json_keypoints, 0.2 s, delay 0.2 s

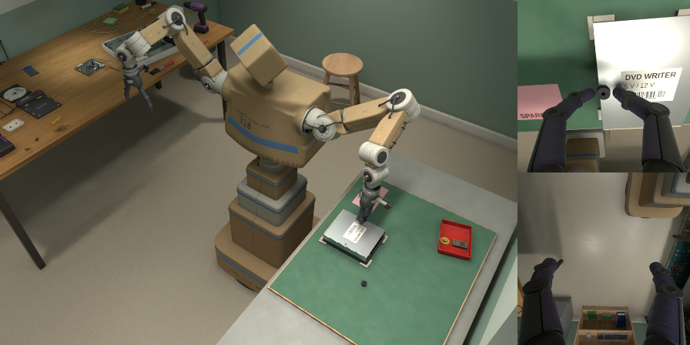R 309 -468 268, 0 0 -100, 0 100 0, 126, tips 0 -74 146, 0 74 147. L 157 533 78, 0 -1 -100, 100 -2 0, 24, tips 0 21 146, 0 -20 147. Base. Camera 1236 888 1386, -56 -44 -70, -60 80 -2
{"right": {"points": [309.2, -468.4, 387.6, 308.9, -541.4, 267.5, 308.9, -395.3, 267.6], "thumb": [0.0, -74.4, 146.1], "index": [0.0, 73.6, 146.7]}, "left": {"points": [156.7, 534.5, 198.4, 178.8, 532.9, 78.4, 134.9, 533.9, 78.3], "thumb": [0.0, 20.6, 146.0], "index": [0.0, -19.9, 146.6]}, "base": [0.0, 0.0, 0.000]}

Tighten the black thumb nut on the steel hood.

{"right": {"points": [309.2, -468.6, 387.4, 308.9, -541.7, 267.5, 308.9, -395.6, 267.4]}, "left": {"points": [155.6, 533.7, 197.9, 169.8, 551.0, 77.9, 143.1, 515.2, 77.9], "thumb": [0.0, 20.3, 146.0], "index": [0.0, -20.0, 146.5]}, "base": [-0.1, 0.0, 0.000]}
